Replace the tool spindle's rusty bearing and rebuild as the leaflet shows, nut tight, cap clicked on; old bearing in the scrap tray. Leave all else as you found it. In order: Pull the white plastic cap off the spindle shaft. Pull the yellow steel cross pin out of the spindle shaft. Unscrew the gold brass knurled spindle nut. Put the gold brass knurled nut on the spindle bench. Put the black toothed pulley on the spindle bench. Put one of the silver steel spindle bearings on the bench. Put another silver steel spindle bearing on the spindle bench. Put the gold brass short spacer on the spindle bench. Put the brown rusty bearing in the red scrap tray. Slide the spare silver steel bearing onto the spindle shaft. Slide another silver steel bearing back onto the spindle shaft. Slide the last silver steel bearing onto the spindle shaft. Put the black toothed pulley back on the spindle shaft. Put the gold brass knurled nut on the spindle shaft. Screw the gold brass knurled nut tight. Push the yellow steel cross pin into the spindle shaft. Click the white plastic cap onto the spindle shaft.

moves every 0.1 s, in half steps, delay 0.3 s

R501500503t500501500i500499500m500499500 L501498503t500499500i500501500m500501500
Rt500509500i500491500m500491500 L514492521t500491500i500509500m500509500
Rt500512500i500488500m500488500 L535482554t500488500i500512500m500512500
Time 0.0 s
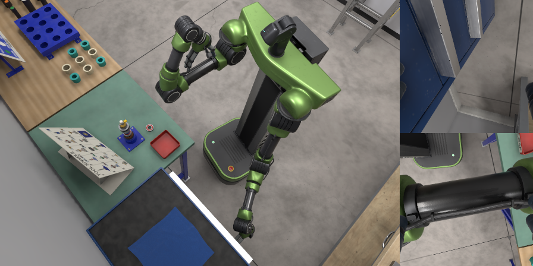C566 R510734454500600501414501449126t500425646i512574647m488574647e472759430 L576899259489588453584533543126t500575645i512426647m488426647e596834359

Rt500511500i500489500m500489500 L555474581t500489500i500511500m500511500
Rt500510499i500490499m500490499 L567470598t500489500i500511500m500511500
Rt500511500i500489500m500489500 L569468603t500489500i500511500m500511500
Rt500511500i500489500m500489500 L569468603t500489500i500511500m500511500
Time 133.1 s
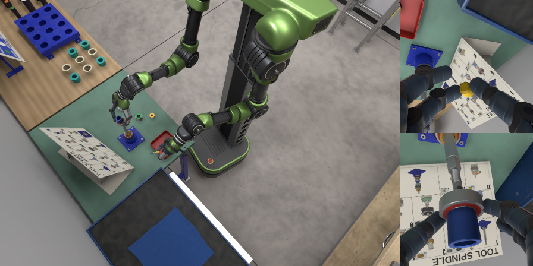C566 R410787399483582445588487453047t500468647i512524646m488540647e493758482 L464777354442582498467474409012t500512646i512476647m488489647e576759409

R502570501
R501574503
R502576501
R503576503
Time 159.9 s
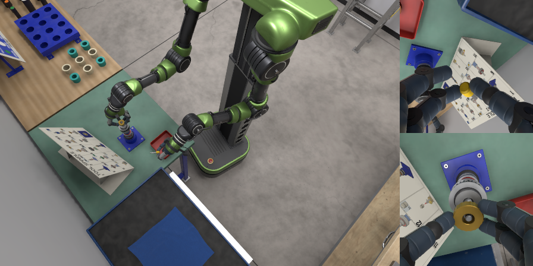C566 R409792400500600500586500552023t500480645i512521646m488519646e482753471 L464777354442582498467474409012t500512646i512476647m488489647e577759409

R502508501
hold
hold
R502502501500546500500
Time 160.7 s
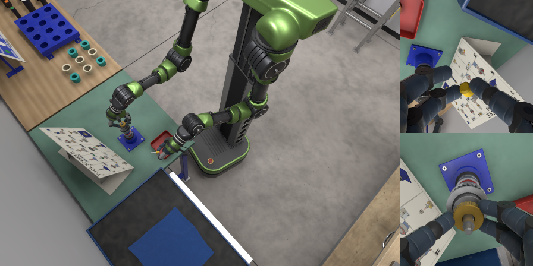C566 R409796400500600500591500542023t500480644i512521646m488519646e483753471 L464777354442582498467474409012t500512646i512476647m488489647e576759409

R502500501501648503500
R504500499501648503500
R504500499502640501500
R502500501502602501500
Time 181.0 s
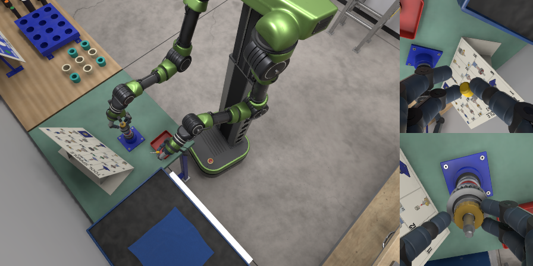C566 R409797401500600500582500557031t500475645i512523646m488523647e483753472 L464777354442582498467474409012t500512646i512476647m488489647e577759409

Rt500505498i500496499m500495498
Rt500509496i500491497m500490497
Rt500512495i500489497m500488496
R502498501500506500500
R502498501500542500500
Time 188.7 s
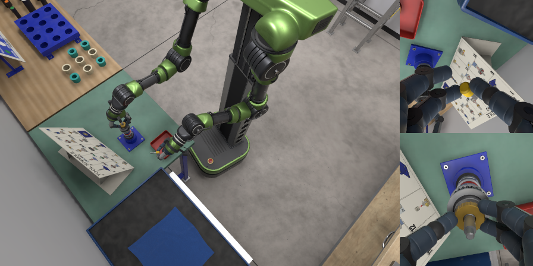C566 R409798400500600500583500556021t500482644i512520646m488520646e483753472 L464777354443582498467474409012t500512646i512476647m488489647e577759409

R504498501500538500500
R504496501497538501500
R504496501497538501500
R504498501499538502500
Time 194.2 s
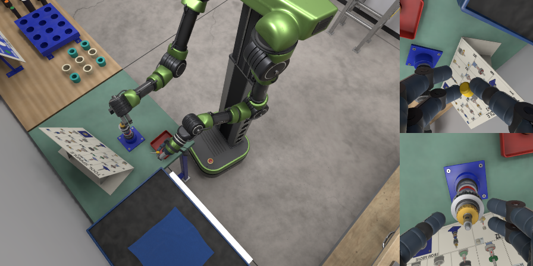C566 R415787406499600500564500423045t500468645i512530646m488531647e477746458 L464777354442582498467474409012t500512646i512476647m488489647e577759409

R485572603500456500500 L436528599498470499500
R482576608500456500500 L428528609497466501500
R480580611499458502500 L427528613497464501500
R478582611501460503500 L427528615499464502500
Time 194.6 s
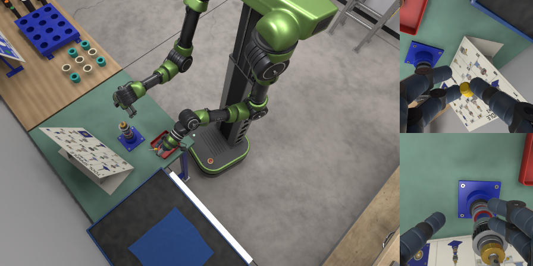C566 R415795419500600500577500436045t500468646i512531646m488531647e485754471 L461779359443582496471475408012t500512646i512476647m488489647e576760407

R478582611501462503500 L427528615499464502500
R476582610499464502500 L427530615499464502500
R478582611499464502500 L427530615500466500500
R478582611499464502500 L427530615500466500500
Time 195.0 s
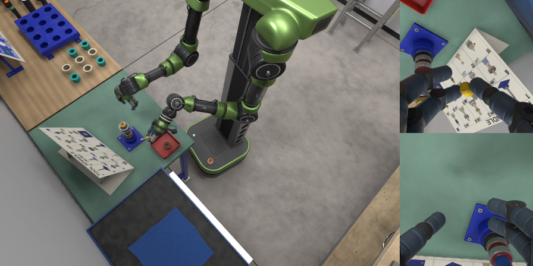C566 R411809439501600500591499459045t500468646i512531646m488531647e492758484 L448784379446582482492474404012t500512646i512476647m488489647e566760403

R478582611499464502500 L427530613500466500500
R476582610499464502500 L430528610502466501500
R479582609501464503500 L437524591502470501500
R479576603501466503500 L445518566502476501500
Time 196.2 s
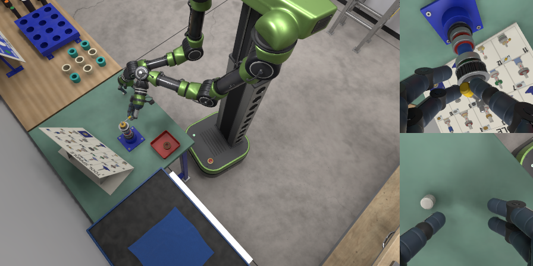C566 R403839477500600500600500501045t500468646i512531646m488531647e501760496 L421795410456582463529473408012t500512646i512476647m488489647e522749418

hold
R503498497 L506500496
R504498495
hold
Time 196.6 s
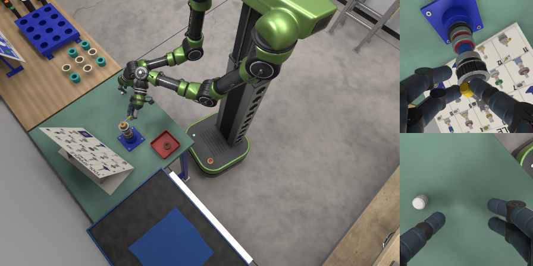C566 R403839477500600500600500501045t500468646i512531646m488531647e501760496 L421794410456582463529473408012t500512646i512476647m488489647e522749418

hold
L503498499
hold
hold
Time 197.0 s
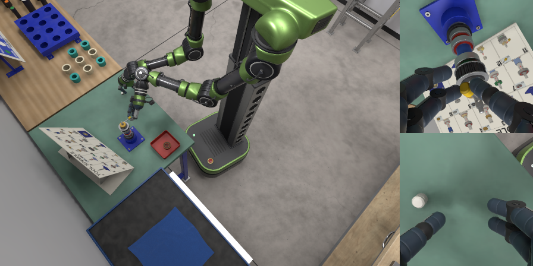C566 R403839477500600500600500501045t500468646i512531646m488531647e501760496 L421795410456582463529473408012t500512646i512476647m488489647e522749418

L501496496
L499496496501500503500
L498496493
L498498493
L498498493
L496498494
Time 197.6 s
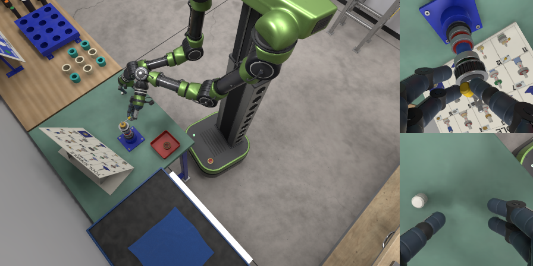C566 R403839477500600500600500501045t500468646i512531646m488531647e501760496 L421794410456582463529473408012t500512646i512476647m488489647e522749418

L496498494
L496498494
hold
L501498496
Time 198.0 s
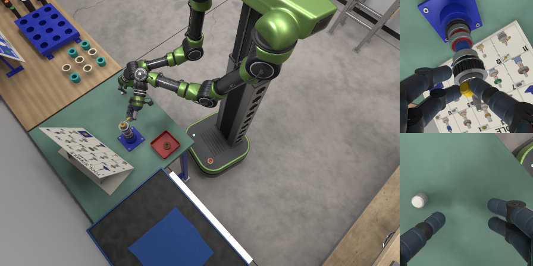C566 R403839477500600500600500501045t500468646i512531646m488531647e501760496 L420794409456582463529474408012t500512646i512476647m488489647e522749418

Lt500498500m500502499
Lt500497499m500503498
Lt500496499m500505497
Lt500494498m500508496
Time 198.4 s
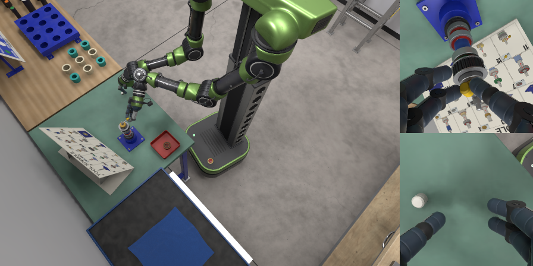C566 R403839477500600500600500501045t500468646i512531646m488531647e501760496 L419794408456582463529474408012t500512646i512476647m488489648e521748417

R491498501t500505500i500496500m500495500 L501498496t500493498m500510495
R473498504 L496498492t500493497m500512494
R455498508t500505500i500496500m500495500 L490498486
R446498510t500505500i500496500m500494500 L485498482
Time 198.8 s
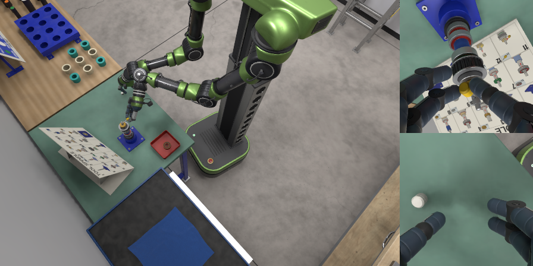C566 R403839477500600500600500501045t500468646i512531646m488531647e501760496 L419794408456582463529474408013t500512646i512476647m488488647e521748417

R442498510t500504500i500496500 L485498482
R442498510i500496501
R451500509t500503499i500498500m500498499
R466508508t500508497i500495498m500494498
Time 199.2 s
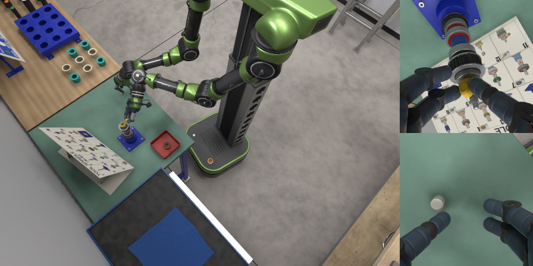C566 R396839478500600500600500501034t500475646i512526646m488525647e495759495 L417794406456582463529474408012t500511646i512476647m488488646e520748417

R482514505t500501500i500498500m500499500
R493520502t500498501
R498522499i500501501
R503522499m500502500
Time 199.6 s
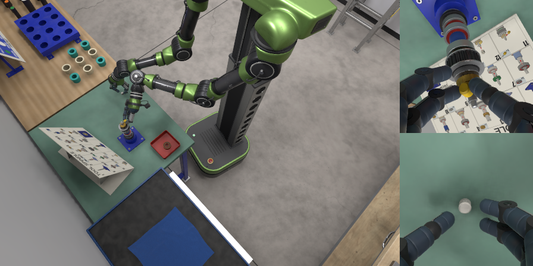C566 R388840479501600500600499501023t500480644i512522646m488520646e487758494 L416794405456582463529474408012t500511646i512476647m488488646e519747417

R503518499m500501500
hold
R503504499
hold
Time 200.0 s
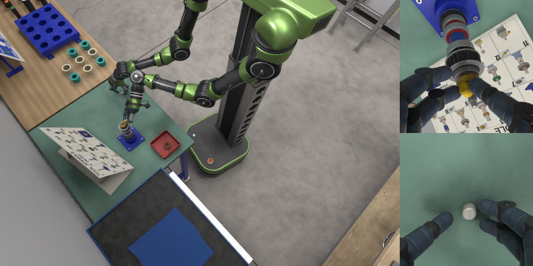C566 R387844480501600500600499501028t500477646i512522647m488521646e484757493 L416794405456582463529474408012t500511646i512476647m488488646e519747417

hold
hold
Rt500505500i500495500m500495500 L503498499t500499500m500501500
Lt500501500m500501500
Rt500506500 Lt500502500i500498500m500499500
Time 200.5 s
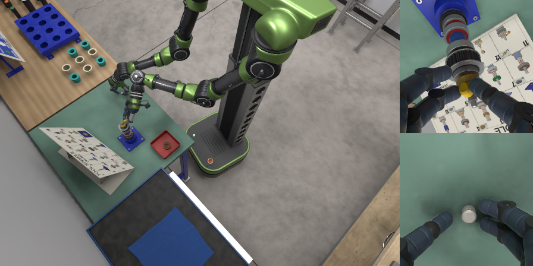C566 R387845479500600500600500501028t500477646i512522647m488522646e484757493 L416794405456582463529474408012t500511646i512476647m488488646e519747417

Rt500506500i500495500m500495500 Lt500503500i500497500m500498500
Rt500505500i500495500m500495500 L504498501t500503500i500495500m500496500
Rt500506500i500495500 L507498504t500512500i500492500m500490500
Rt500506500i500495500m500495500 L517492512t500515500i500490500m500487500
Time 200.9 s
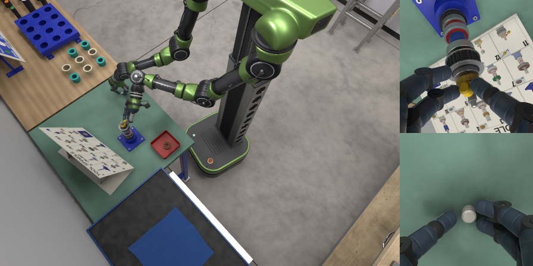C566 R387845479500600500600500501018t500482646i512518647m488517646e484757493 L416794405456582463529474408015t500513646i512476647m488487647e519747417

Rt500506500i500495500m500495500 L530486518i500494500
Rt500500499i500499500m500495500 L541482509i500499500
Rt500503498i500497499m500499499 L552484490i500503500
Rt500507497i500495498m500497498 L564486454i500506500
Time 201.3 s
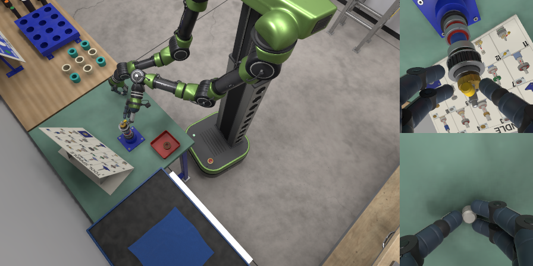C566 R387845479500600500600500501009t500487646i512513647m488513647e484757493 L416794405456582463529474408031t500522646i512469647m488479647e519747417

R502496501t500509497m500497498 L574488423
R503480499t500507498 L581490400
R504462493t500505498i500495498 L586490391
R511442472499498502500 L587490388
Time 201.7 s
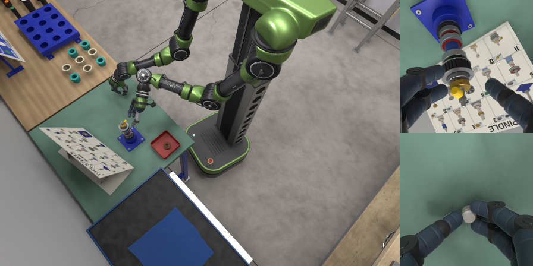C566 R387845480500600500600500501007t500488646i512513647m488512647e484757493 L424791405455582463529474408042t500529646i512468647m488473647e526751415

R520428446500496500500t500505498 L589488388
R526418420500494500500i500494498 L589488388
R529412406500494500500m500496498 L587490388
R531410399498492499500t500507497i500493497m500495498 L588490386
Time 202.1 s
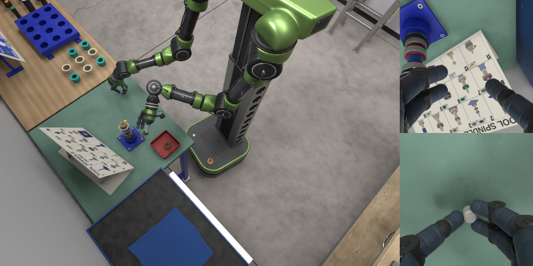C566 R388839477500600500600500502006t500489645i512513647m488512646e486758493 L438790386456582464528475408040t500529646i512472647m488472647e541757408

R532408397498492499500 L584490393
R534410397498492499500 L561492423
R534410397500494500500
R533410399500494500500m500495498
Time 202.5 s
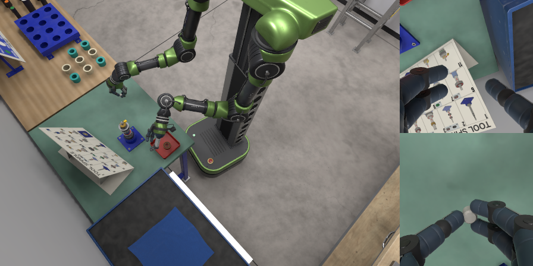C566 R392825462500600500600500506006t500489645i512512647m488512646e490758492 L452788367456582464528475408040t500529646i512472647m488472647e556760403

R531410399501494498500 L505498497
R532410397499492497500
R532410395499492497500
R534412395498490499500
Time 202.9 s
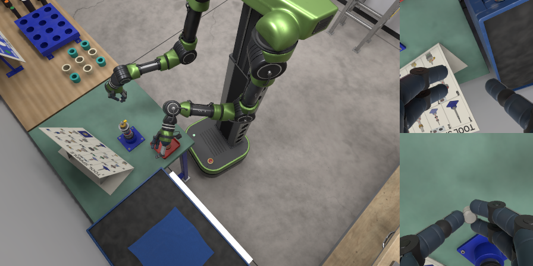C566 R397811446499600500600501509005t500490645i512512647m488511646e491758489 L458788360455582464529474408040t500529646i512472647m488472647e563760403

R534412395500490500500
R535416394500492500500
R536420392500494500500
R534434389498496499500
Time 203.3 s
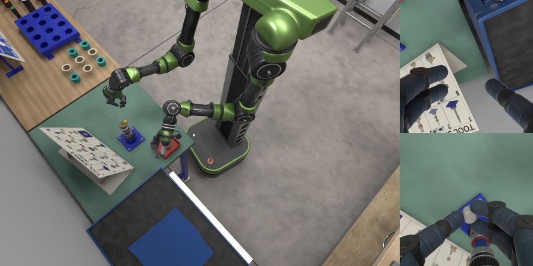C566 R401796429500600500599500514005t500490645i512512647m488511646e487757483 L458788360456582463529474408040t500529646i512472647m488472647e563760403

R533452393498496499500
R529480413
R522504440
R513512466500498500500
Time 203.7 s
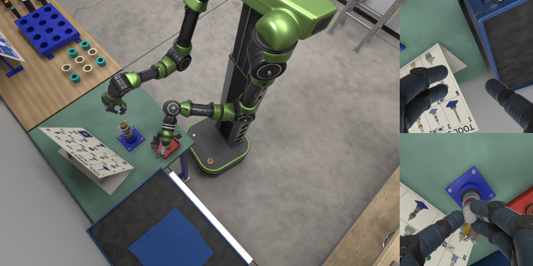C566 R406784411499600500598501518005t500490645i512512647m488511646e483754474 L458788360456582463529474408040t500529646i512472647m488472647e563760403

hold
R503504497
hold
hold
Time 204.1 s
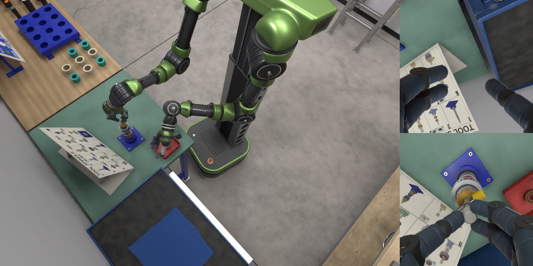C566 R409784401500600500598500519005t500490645i512512647m488511646e482751467 L458788360456582463529474408040t500529646i512472647m488472647e563760403

hold
hold
hold
R501498504
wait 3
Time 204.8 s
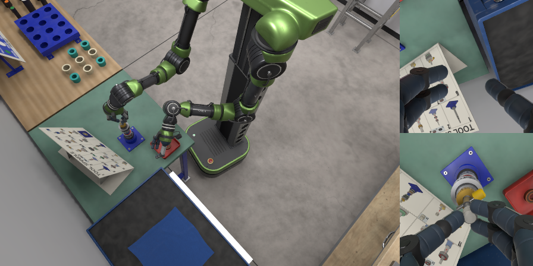C566 R410785400500600500598500519005t500490645i512512647m488511646e482751467 L458788360456582463529474408040t500529646i512472647m488472647e563760403

hold
R500504500t500510496i500490496m500492497
R498508499t500512495i500488495m500490496
R498512499
R498516499i500488495
R500518500
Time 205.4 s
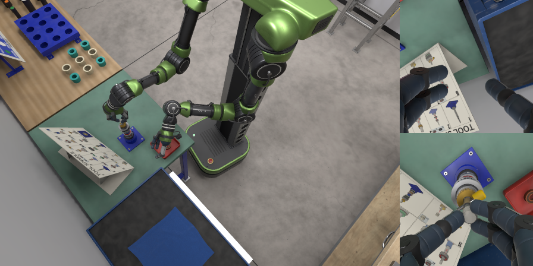C566 R409785401500600500598500519005t500490645i512512647m488511646e482751467 L458788360456582463529474408040t500529646i512472647m488472647e563760403

R502518501
R502516501
R502514501 L499500502
R502514501
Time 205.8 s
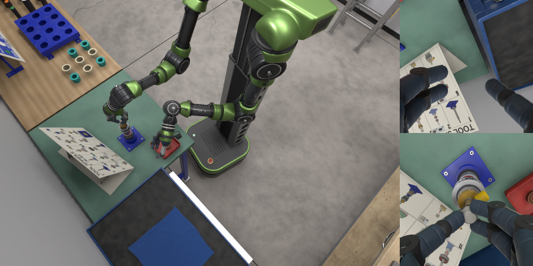C566 R409787400500600500598500519004t500490645i512512646m488511646e481751467 L458788360456582463529474408040t500529646i512472647m488472647e563760403

R502516501
R502516501
hold
R502514501
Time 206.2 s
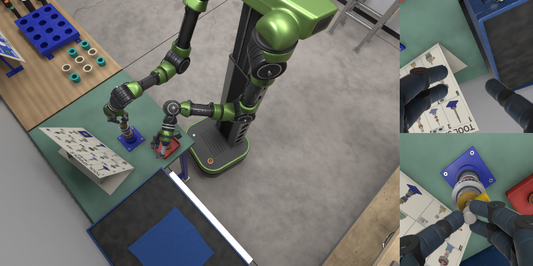C566 R409789400499600500598501519004t500490645i512512646m488510645e482751467 L458788360456582463529474408040t500529646i512472647m488472647e563760403

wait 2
R502508501
R502502501
R502496501
R502492501 L502498501
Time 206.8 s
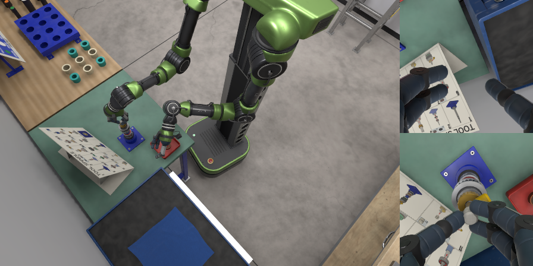C566 R409789400499600500598501519003t500490645i512512646m488510645e482751467 L458788360455582463529474408040t500529646i512472647m488472647e562760403

R502492501
hold
hold
Rt500509496i500490496m500494498
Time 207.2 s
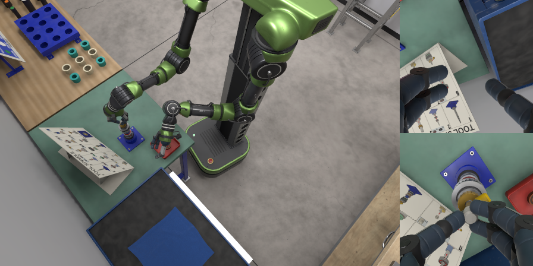C566 R409789400500600500598500519004t500490645i512512646m488510646e482751467 L458788360456582463529474408040t500529646i512472647m488472647e562760403

R502496501t500503499i500497499m500498499
R502498501t500499500i500501500m500501500
Rt500498500i500502500m500502500
R502500501t500497500i500503500m500503500
Rt500496500i500504500m500504500
R502488501t500486500i500513500m500514500
R504474501t500486500i500516499m500517500
R503464503i500510500m500511500
